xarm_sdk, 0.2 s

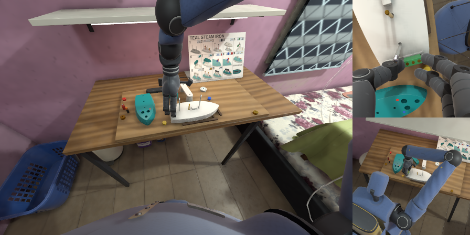R 538 42 87, -6 1 -100, -100 6 6, 22, tips 0 -22 176, 15 27 178, -15 17 176. Base. Head 3 48. Camera 134 1 479, 67 3 -74, 5 -100 0
arm.set_servo_cartesian([538.0, 41.6, 86.8, 176.5, 0.2, -93.7])
arm.set_gripper_position(122)
arm.move_thumb(0.0, -22.5, 176.2)
arm.move_index(15.2, 26.8, 178.3)
arm.move_middle(-15.2, 17.0, 175.8)
base.move(0.0, 0.0, 0.0)
head.move(2.6, 47.9)

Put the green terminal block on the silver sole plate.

arm.set_servo_cartesian([537.9, 41.4, 86.9, 176.5, 0.2, -93.6])
arm.set_gripper_position(37)
arm.move_thumb(0.0, -18.5, 175.2)
arm.move_index(15.2, 19.8, 176.3)
arm.move_middle(-15.2, 17.1, 175.9)
base.move(0.0, -0.1, 0.0)
